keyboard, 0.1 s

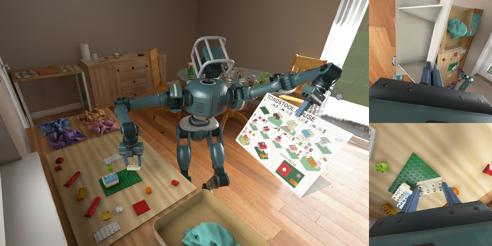R -238 710 796, 1 100 0, 100 -1 0, 57. L 517 398 791, -46 87 -20, -79 -50 -36, 3. Base. Camera 828, 2 50 87, 100 -3 0

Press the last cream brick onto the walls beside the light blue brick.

R> a22 r2 s6 q6 x11 L> x3
